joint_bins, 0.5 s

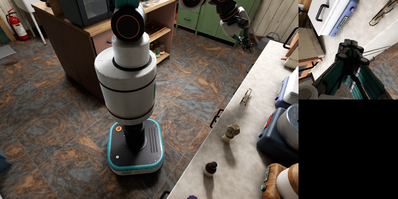R joints 4 2 148 -15 47 -73, 518 -79 204, 66 -24 -71, -70 15 -70, 0. Torso joints 167. Camera 51 -638 539, 7 67 -74, 100 -9 1

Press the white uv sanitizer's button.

138 133 110 138 150 183 0 128
